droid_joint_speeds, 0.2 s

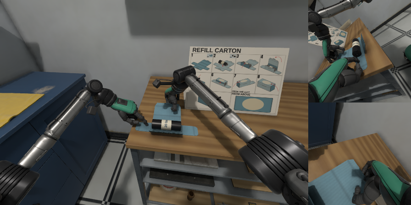R joints 75 2 -45 52 36 -77 13, 676 -13 11, -17 -6 -98, 92 34 -18, 25, tips 16 19 106, 16 75 107, 6 44 75, -10 40 66, -21 39 60. L joints 52 32 -27 82 80 -86 -58, 565 159 0, 2 -9 -100, -15 98 -9, 0, tips 33 -78 95, 29 -115 119, 6 -41 64, -10 -38 59, -22 -37 55. Torso joints 188. Base. Camera 176 10 427, 79 9 -61, 10 -99 -2

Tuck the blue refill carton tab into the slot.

[0.00, 0.05, 0.02, 0.17, 0.01, -0.14, 0.05, 0.74, 0.000, 0.000, 0.000, 0.000, 0.000, 0.000, 0.000, 0.000, 0.000, 0.000, 0.000, 0.000, 0.000, 0.000, 0.000, 0.00, 0.00, 0.00, 0.00, 0.00, 0.00, 0.00, 1.00, 0.000, 0.000, 0.000, -0.002, 0.016, 0.003, 0.000, 0.000, 0.000, 0.000, 0.000, 0.000, 0.000, 0.000, 0.000, 0.000, 0.000, 0.000, 0.00]
